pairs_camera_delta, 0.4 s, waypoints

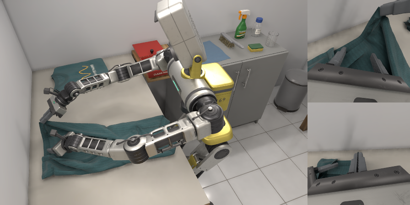R -533 85 1170, -70 71 7, -52 -57 63, 2. L -467 199 1164, -70 14 70, 50 -61 62, 73. Base. Camera 1748, -1 -73 -68

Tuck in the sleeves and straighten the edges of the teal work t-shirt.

R: position x=+0 y=+0 z=+0 rotation rx=+0.0 ry=+0.0 rz=+0.1 grip=-1 | L: position x=-2 y=+13 z=+11 rotation rx=+0.2 ry=+0.7 rz=+0.5 grip=-6 | base forward=+0 left=+0 turn_left=+0.0
